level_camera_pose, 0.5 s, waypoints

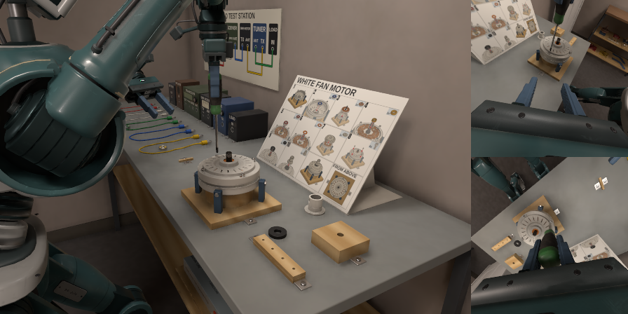R -51 162 860, 0 100 -1, -14 1 99, 29. L -207 242 978, 65 55 -52, -62 -1 -78, 48. Base. Camera 436, 0 36 93, 100 0 0
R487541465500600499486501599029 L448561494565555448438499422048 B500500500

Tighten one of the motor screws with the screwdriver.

R488541464500600500403501526001 L448560494
